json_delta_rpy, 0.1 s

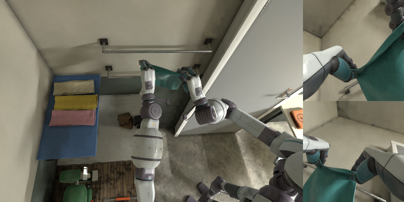R 755 0 1506, 93 -30 -22, 20 -7 98, 0, tips 20 44 154, 27 61 154, 6 59 154. L 911 112 1505, 86 -46 -22, -20 11 -97, 0, tips 22 -45 154, 33 -62 155, 6 -59 154. Base. Camera 474 547 2227, 31 -38 -87, -68 -73 8

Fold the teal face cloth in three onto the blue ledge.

{"right": {"position": {"x": 9.1, "y": 5.1, "z": 7.7}, "rotation": {"roll": 0.2, "pitch": 0.4, "yaw": -0.8}}, "left": {"position": {"x": 11.4, "y": 1.1, "z": 6.6}, "rotation": {"roll": 0.2, "pitch": 0.3, "yaw": -0.8}}}
